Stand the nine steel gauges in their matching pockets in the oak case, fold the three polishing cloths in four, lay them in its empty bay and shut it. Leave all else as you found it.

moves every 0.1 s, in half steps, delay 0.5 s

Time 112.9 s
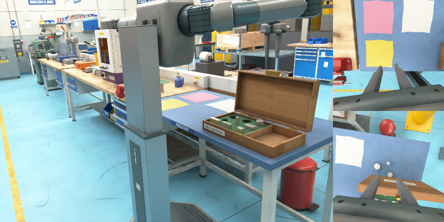C517 R642546635500600500554500416054e644483549 L506549732500600500566500425040e424490746

hold
hold
hold
Re498478501
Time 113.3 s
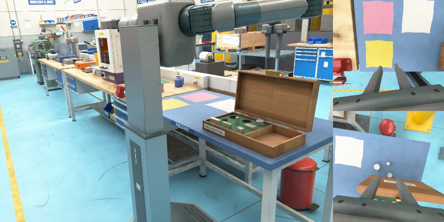C517 R643546635500600500554500416054e644483549 L507549732499600500566500425040e424490746

Re494450502
Re490426503
Re487418506
Re484416511
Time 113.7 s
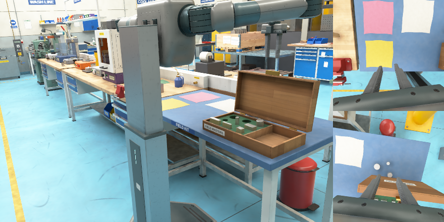C517 R643546635500600500554500416054e644483549 L507549732500600500566500425040e424490746

Re481416515
Re480418516
Re476416519
R499498496e473418522
